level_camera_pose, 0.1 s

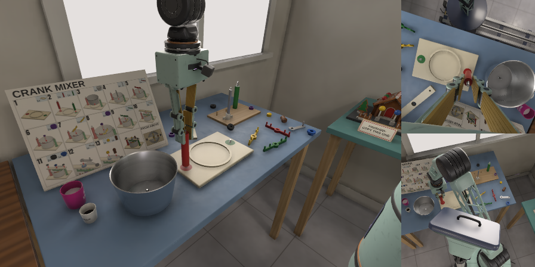R -39 342 579, 1 100 0, -61 1 -79, 23. Base. Camera 488, 2 51 86, 100 -3 0
R490586395501600500439501421023 B500500500

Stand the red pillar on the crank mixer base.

R490586395500600500439500421013
